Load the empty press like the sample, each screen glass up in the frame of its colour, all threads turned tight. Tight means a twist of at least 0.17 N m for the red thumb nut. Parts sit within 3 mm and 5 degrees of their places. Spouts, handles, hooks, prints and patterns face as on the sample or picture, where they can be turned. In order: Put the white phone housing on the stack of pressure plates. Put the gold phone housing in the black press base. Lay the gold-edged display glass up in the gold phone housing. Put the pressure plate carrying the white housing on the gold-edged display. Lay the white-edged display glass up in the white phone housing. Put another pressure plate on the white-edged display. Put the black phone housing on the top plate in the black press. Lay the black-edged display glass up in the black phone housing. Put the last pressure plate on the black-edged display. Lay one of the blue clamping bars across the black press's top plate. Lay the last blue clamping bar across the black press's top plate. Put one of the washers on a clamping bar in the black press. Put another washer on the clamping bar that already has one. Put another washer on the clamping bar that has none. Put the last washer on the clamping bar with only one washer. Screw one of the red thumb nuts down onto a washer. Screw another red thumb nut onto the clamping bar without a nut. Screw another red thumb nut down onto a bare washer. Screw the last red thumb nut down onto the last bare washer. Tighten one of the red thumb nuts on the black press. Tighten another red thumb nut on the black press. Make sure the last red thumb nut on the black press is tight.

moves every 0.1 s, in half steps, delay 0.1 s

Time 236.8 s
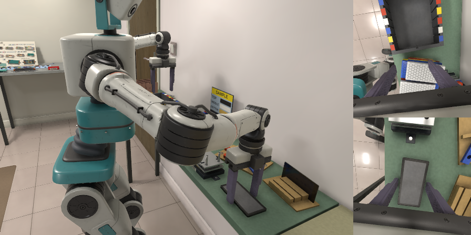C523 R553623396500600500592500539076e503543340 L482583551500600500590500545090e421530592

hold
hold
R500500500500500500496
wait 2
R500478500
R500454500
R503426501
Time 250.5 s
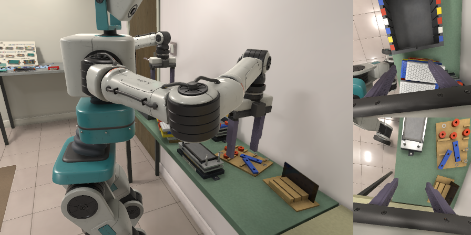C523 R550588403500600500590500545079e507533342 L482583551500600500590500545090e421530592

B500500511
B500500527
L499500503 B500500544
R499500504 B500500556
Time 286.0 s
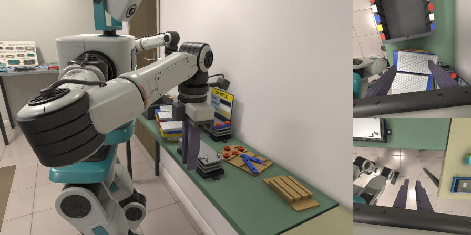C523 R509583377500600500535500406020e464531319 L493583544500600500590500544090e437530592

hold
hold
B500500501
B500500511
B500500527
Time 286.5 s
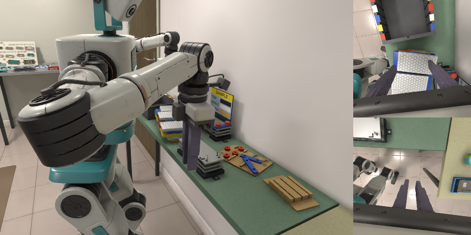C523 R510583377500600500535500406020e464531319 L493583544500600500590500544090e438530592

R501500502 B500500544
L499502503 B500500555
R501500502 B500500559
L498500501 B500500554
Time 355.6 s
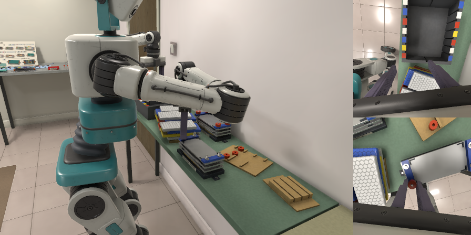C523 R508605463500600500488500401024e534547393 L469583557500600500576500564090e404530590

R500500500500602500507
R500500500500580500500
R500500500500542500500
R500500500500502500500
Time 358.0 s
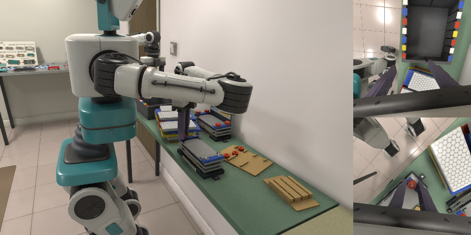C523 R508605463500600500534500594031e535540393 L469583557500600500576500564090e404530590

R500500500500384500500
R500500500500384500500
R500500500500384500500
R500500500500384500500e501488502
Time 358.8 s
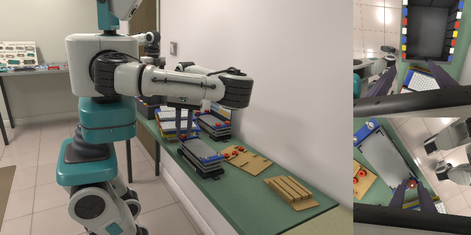C523 R508605463500600500402499518031e535537393 L469583557500600500576500564090e404530590

R500500500500452500500
R500500500500478500500
hold
hold
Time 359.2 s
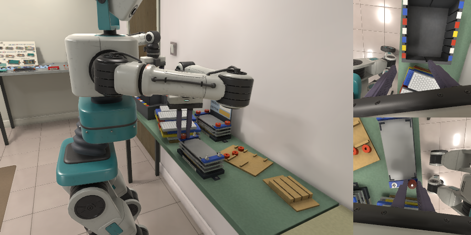C523 R508605463499600500403499477024e536536393 L469583557500600500576500564090e404530590

R500500500500500500493
R500500500500500500504
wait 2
R500500500500532500500
R500500500500568500500
R500500500500594500500
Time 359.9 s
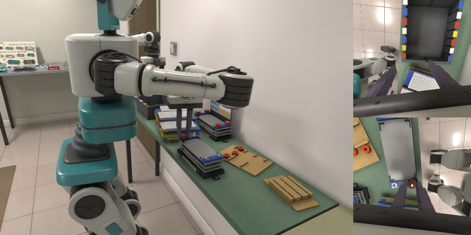C523 R508605463499600500401499486024e536537393 L469583557500600500576500564090e404530590

R500500500500608500500e500498500
R500500500500616500500
R500500500500618500500
R500500500498618501500
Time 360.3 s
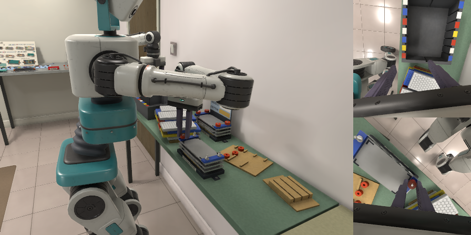C523 R508605463500600501419499559024e536537392 L469583557500600500576500564090e404530590

R500500500498618501500
R500500500498618501500
R500500500498618501500
R500500500498618501500
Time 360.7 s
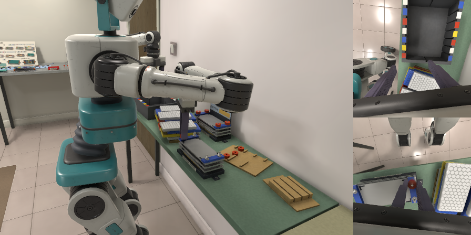C523 R508605463500600501495499600024e535539392 L469583557500600500576500564090e404530590

R501500502498618501500
R501500502498618501500
R501500502500618500500
R501500502500618500500
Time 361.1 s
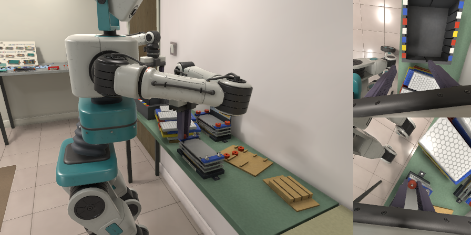C523 R508605463501600500574499567024e535541393 L469583557500600500576500564090e404530590

R501500502500618500500e499504504
R501500502500618500500
R501500502501618502500
R501500502501618502500
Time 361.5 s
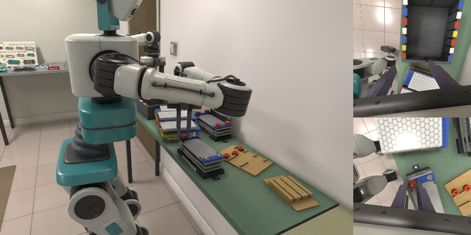C523 R508605463501600500599499486024e535543393 L469583557500600500576500564090e404530590

R501500502500618500500
R501500502500618500500
R501500502500618500500
R501500502500618500500e499508498
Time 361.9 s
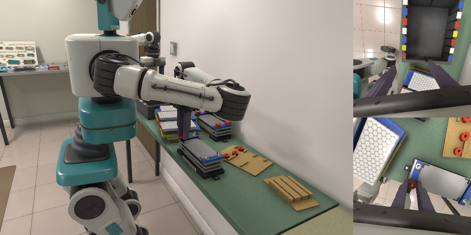C523 R508606463500600499552499414024e534546393 L469583557500600500576500564090e404530590

R501500502500618500500
R501500502500618500500
R501500502500616500510
R500500500500602500506
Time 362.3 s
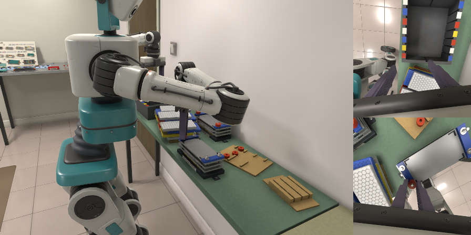C523 R508606463500600499467499406024e534548393 L469583557500600500576500564090e404530590

R500500500500580500500
R500500500500542500500
R500500500500502500500
R500500500500462500500
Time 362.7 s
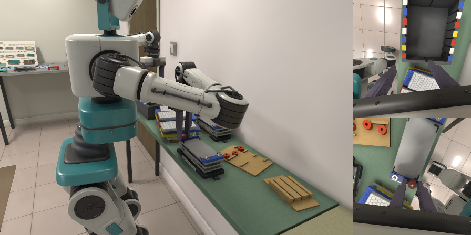C523 R508605463499600500421499439030e533550393 L469583557500600500576500564090e404530590

R500502500500434500500
R500500500500410500500
R500500500500394500500e504480501
R500500500500386500500
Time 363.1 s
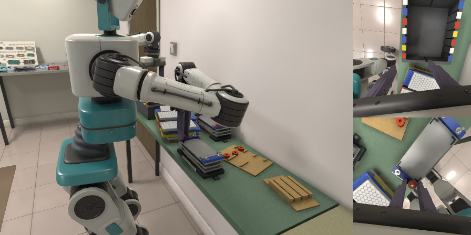C523 R508606463500600500455500411030e534549393 L469583557500600500576500564090e404530590

R500500500500384500500
R500500500500386500500
R500500500500386500500
R500500500501386502500
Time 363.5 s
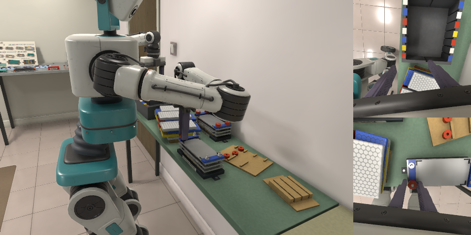C523 R508606463500600499538499407030e535545394 L469583557500600500576500564090e404530590

R500500500501386502500
R502500499500384500500
R500500500500384500500
R500500500500386500500
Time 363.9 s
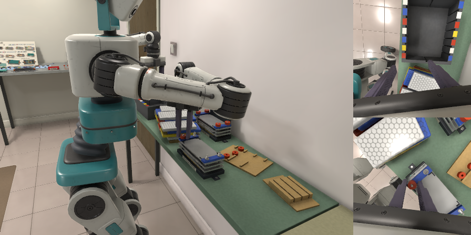C523 R508606463500600500595500468030e535543393 L469583557500600500576500564090e404530590

R500500500501386502500
R500500500501386502500
R500500500500386500500
R500500500500384500500
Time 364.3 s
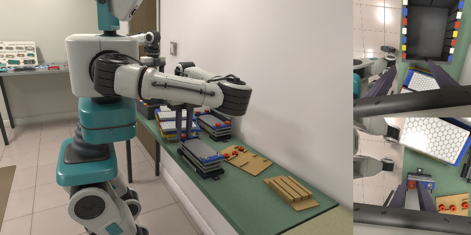C523 R508606463500600500586500551030e535542393 L469583557500600500576500564090e404530590

R500500500500384500500e502484499
R500500500500386500500
R500500500500386500500
R500498500500386500500
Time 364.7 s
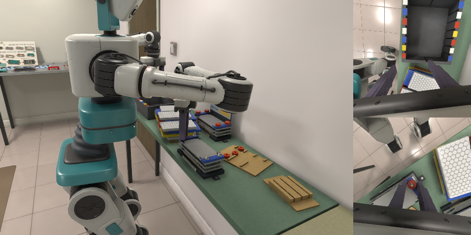C523 R508606463500600500517500599030e535539393 L469583557500600500576500564090e404530590

R500498500500388500500
R498500501500402500500
R500502500500420500490
R500500500500450500500
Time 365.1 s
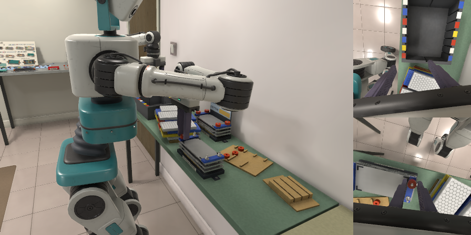C523 R508606463500600500441500580030e535538393 L469583557500600500576500564090e404530590

R500500500498478501500
hold
R500500500500498500493
hold
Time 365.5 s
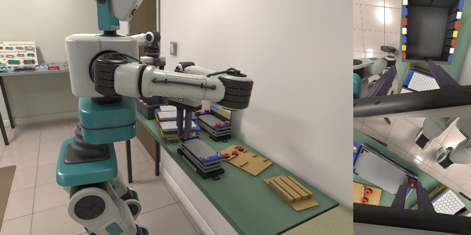C523 R508606463500600500423500564024e536538393 L469583557500600500576500564090e404530590

hold
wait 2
R500500500500532500500
R500500500500566500500
R500500500500592500500
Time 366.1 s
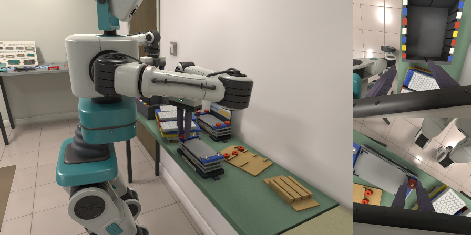C523 R508606463500600500429500571024e535538393 L469583557500600500576500564090e404530590

R500500500500608500500
R498500501500614500500e500502500
R498500501500614500500
R498500501500616500500
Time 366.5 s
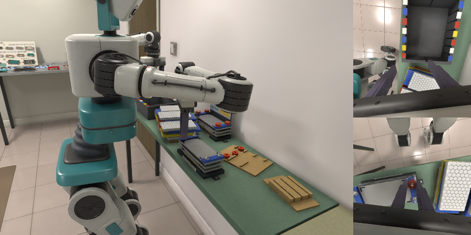C523 R508606463500600500498500600024e535539393 L469583557500600500576500564090e404530590

R499500503500616500500
R499500503500616500500
R499500503500616500500
R501500502500616500500
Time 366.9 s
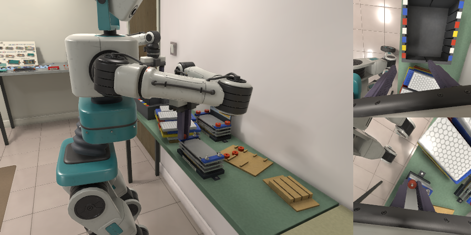C523 R508606463500600500575500566024e535541393 L469583557500600500576500564090e404530590

R501500502500614500500
R501500502500614500500e499504504
R501500502500616500500
R501500502500616500500
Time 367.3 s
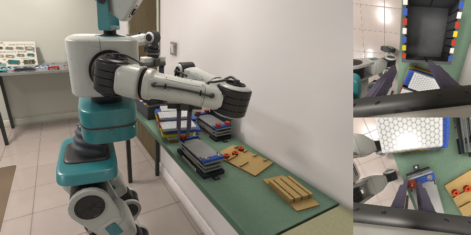C523 R508606463500600500599500487024e535543393 L469583557500600500576500564090e404530590

R501500502500616500500
R501500502500616500500
R501500502500616500500
R503500501500616500500
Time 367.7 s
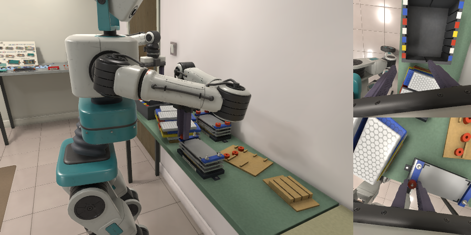C523 R508606463500600500554500416024e535545393 L469583557500600500576500565090e404530590

R503500501500616500500
R503500501498618501500
R503500501498616501500e499506503
R502500499500604500500
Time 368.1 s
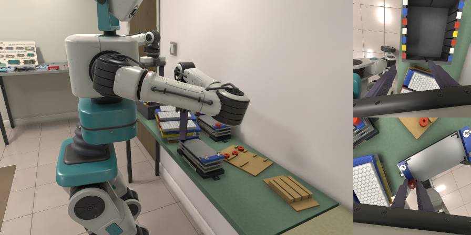C523 R508606463500600500472500404024e534548393 L469583557500600500576500564090e404530590

R500500500500586500500
R501500502498558501500
R501500502498530501500
R501500502500512500500
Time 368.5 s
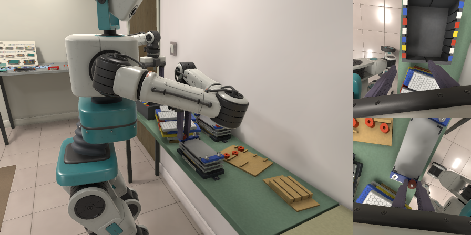C523 R508606463500600500422500437023e534550393 L469583557500600500576500564090e404530590

hold
hold
R501500502500474500500
R501500502500440500500
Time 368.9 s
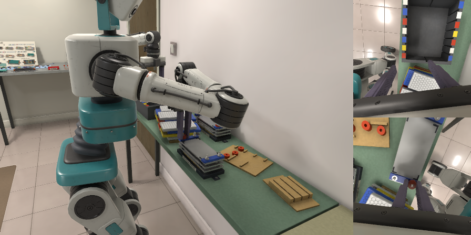C523 R508606463500600500420499440022e534550393 L469583557500600500576500564090e404530590

R501500502500406500500
R501500502500388500500
R500500500501382502500
R500500500501382502500
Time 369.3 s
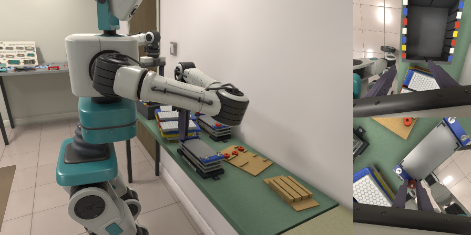C523 R508606463500600499467499406022e534548394 L469583557500600500576500564090e404530590

R500500500501382502500
R500500500501384502500
R500502500501386502500
R500502500501390502500e503484495
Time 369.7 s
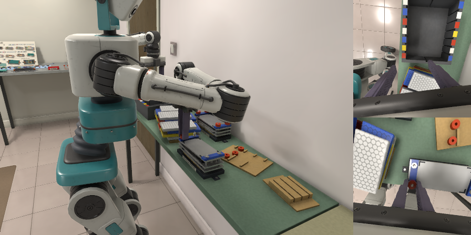C523 R508606463501600500551499414022e534546393 L469583557500600500576500564090e404530590

R500502500501402502500
R500502500499422503510
R500502500499456503500
R500502500501484502500
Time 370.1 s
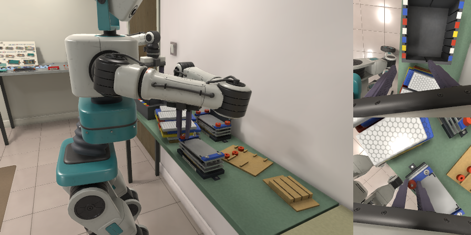C523 R508606463501600500595499469022e535543393 L469583557500600500576500564090e404530590

hold
hold
R500500500
hold
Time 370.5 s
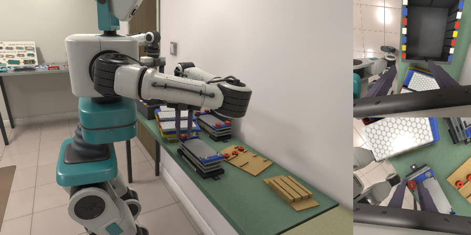C523 R508606463500600500597500476032e535543393 L469583557500600500576500564090e404530590

hold
R500480500
R500458500
R506436500
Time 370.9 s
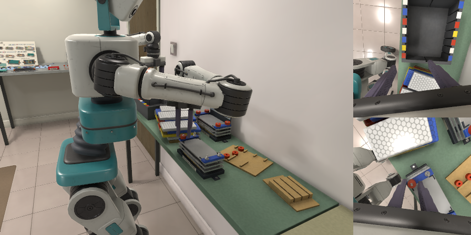C523 R508603463500600500597500476032e535542393 L469583557500600500576500564090e404530590

R518428499498498501500
R555448496498492501500
R592476493500486500500
R614494488500484500500
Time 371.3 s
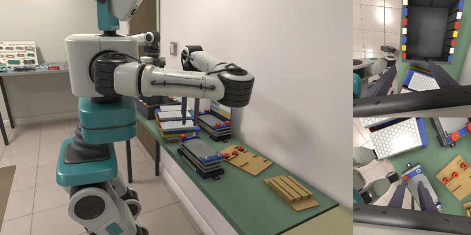C523 R516591463500600500598500480032e536535392 L469583557500600500576500564090e404530590

R622500488500484500500
R624502489500484500500
R622502490499484498500
R616506489499484498500
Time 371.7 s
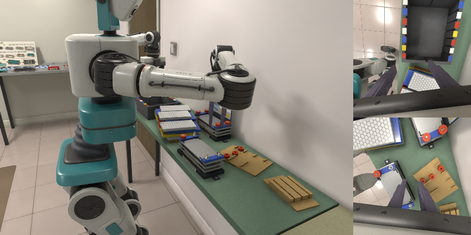C523 R543590460499600500600501492032e535535386 L469583557500600500576500564090e404530590

R604516491501484497500
R567542494501490497500
R530566497
R509564501
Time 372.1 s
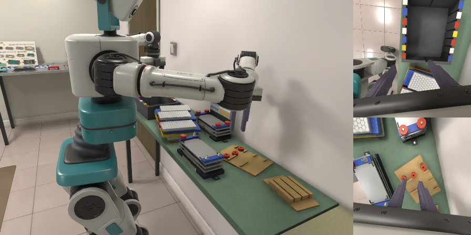C523 R561596459499600500600501501032e535536388 L469583557500600500576500564090e404530590

R503548501
R499526503499498498500
hold
R500500500
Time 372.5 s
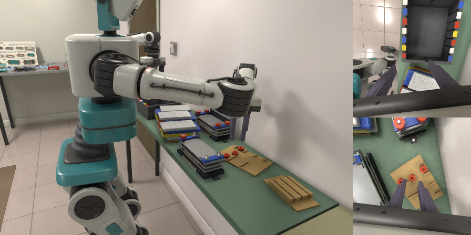C523 R561605459500600500600500502032e535541389 L469583557500600500576500564090e404530590

hold
hold
hold
R500508500500506500500
R500520500500514500500
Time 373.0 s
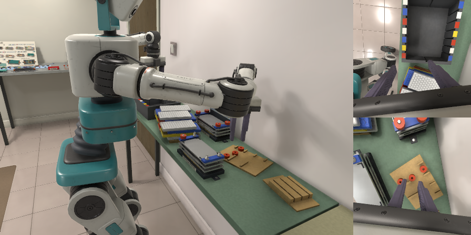C523 R561605459500600500600500502032e535541389 L469583557500600500576500564090e404530590

R500536500500522500500
R500548500500526500500
R500552500500518500500
R500548500
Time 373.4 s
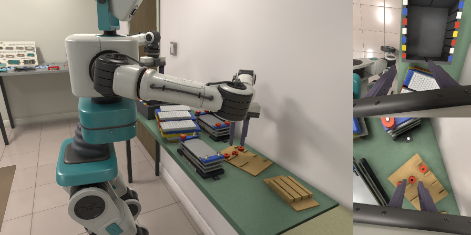C523 R562612459500600500599500487032e534544389 L469583557500600500576500564090e404530590

R500538500
R500526500
R500514500
hold
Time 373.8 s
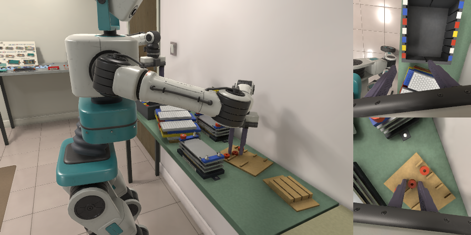C523 R562620459500600500599500484032e534548389 L469583557500600500576500564090e404530590

hold
R500500500500500500488
hold
hold
hold
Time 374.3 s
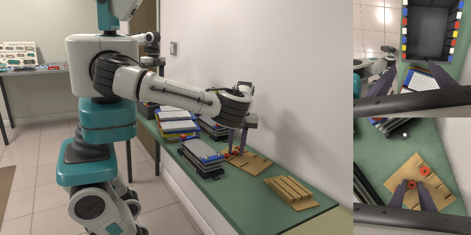C523 R562621459500600500599500484032e533548389 L469583557500600500576500564090e404530590

R500500500500500500494
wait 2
R500480500
R500456500
R500430500
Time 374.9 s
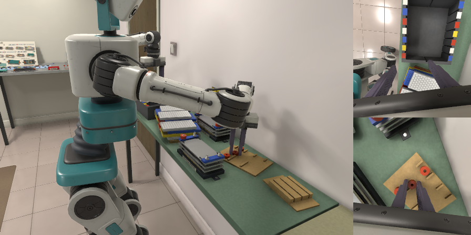C523 R561620459500600500599500484024e534547389 L469583557500600500576500564090e404530590

R500412500
R500406500500498500500
R497410497500494500500
R490428488498476501500
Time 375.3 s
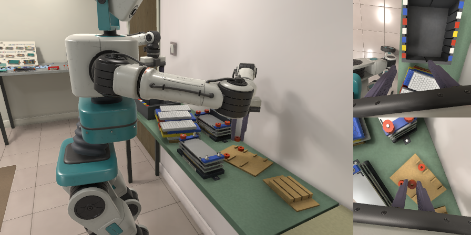C523 R562602459500600500599500485024e535540388 L469583557500600500576500564090e404530590

R481450481498452501500
R470474471501430502500
R464492465501412502500
R463500461500404500500e488494454
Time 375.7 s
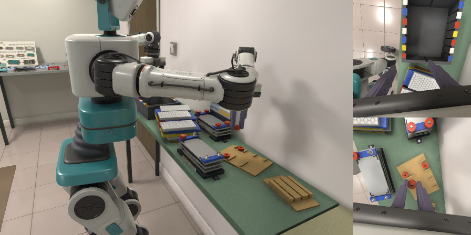C523 R558590455500600500598500518024e534535384 L469583557500600500576500564090e404530590

R460500460498402501500
R459500460499402503500
R460502460499402503500
R462502459499402503500
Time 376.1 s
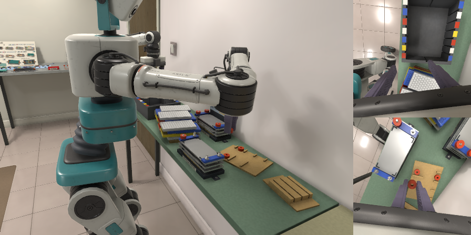C523 R549590446500600500561500579024e531534374 L469583557500600500576500564090e404530590

R461500462500402500500
R461500462500402500500
R460500460498402501500
R460500460499402503500
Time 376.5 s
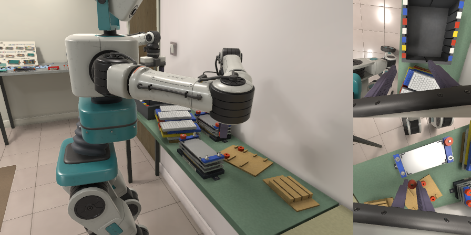C523 R541590437501600501492499600024e527535364 L469583557500600500576500564090e404530590

R461500462499402503500
R461500462500400500500e473492460
R461500462500404500500
R469500468498424501500
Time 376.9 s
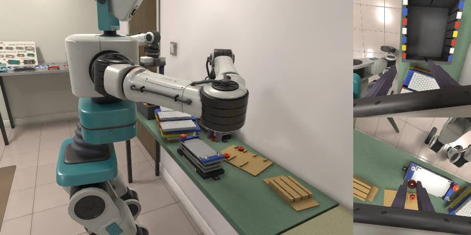C523 R532591429500600500426500568024e521534355 L469583557500600500576500564090e404531590

R479500479499446503500
R488502489501470502500
R497500497500490500500
hold
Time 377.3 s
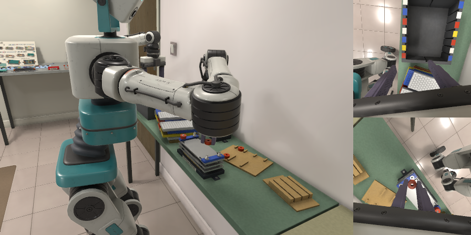C523 R527591424500600500405500531024e517535350 L469583557500600500576500564090e404531590

hold
R501524502e497500499 Le497490499
R501546502
R500550500
